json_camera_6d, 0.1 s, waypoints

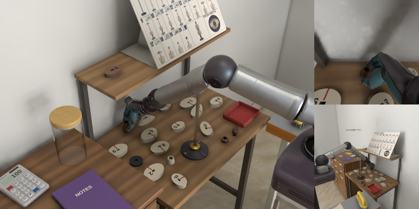R -124 87 1617, -35 83 44, -39 -55 74, 16, tips 15 26 124, 15 70 125, 7 43 70, -10 40 62, -21 40 56. Base. Camera 1070, 0 -80 -60
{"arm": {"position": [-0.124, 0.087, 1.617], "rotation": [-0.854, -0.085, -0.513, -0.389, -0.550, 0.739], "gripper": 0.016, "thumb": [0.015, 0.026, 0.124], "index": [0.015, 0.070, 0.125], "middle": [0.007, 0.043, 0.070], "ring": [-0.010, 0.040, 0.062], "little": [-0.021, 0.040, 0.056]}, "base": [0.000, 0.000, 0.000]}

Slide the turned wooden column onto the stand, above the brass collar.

{"arm": {"position": [-0.104, 0.084, 1.571], "rotation": [-0.852, -0.076, -0.519, -0.399, -0.548, 0.735], "gripper": 0.002, "thumb": [0.016, 0.041, 0.120], "index": [0.017, 0.054, 0.121], "middle": [0.007, 0.043, 0.067], "ring": [-0.010, 0.040, 0.059], "little": [-0.021, 0.040, 0.053]}, "base": [0.000, 0.000, 0.000]}
